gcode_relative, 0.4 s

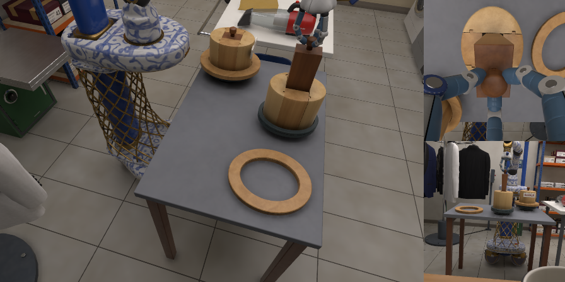R 679 -106 1126, 14 -2 -99, -48 -88 -5, 22, tips 0 -19 146, 16 9 145, -16 10 145. Base. Camera 579 -902 1540, -15 62 -77, 96 27 3

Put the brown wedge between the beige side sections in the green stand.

G91 G1 X3.9 Y0.1 Z-37.0 A-0.1 B1.7 C-0.5 S25.2
